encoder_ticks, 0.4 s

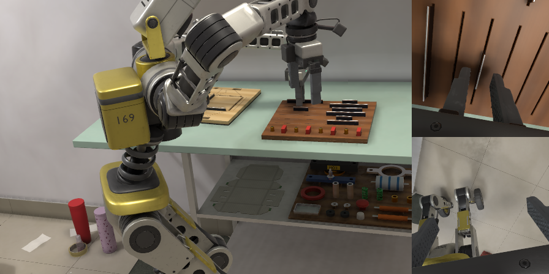R joints -7 131 30 113 -45 90 -143, 330 -280 327, 0 0 -100, 0 -100 0, 110. L joints 85 42 -93 66 89 -83 -10, 552 303 55, 0 0 -100, -57 -82 0, 26. Torso joints 351. Base. Camera -159 -1466 811, 18 89 -41, 96 -25 -12
1971,3534,2389,3339,1532,3068,420,110,3012,2521,989,2802,3062,1109,1937,26,351,0,0,2048

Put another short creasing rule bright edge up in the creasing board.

1971,3534,2389,3339,1532,3068,420,110,2992,2517,989,2793,3054,1128,1933,26,351,0,0,2048
